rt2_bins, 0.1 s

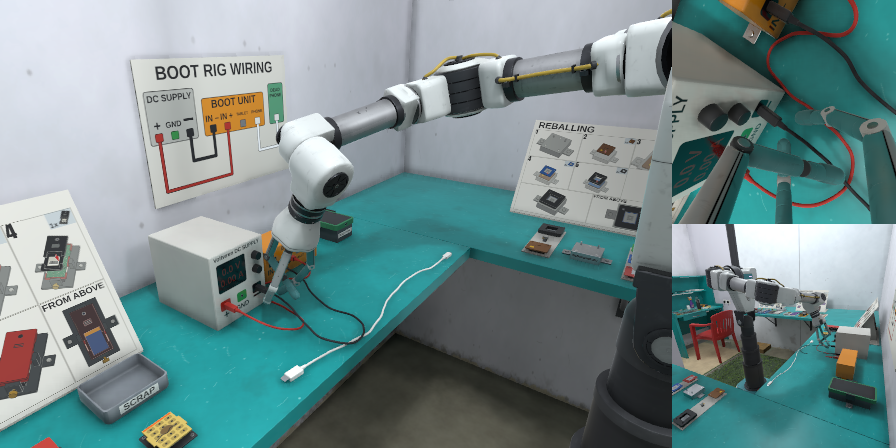R 602 92 49, 46 4 -89, -89 -8 -46, 49, tips 0 53 155, 18 10 199, -17 10 199. Base. Camera 24 574 487, 60 -71 -38, -76 -65 -1

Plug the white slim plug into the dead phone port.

0 120 123 134 128 128 127 184 128 128 128 128 128 128 128 128 128 128 128 128
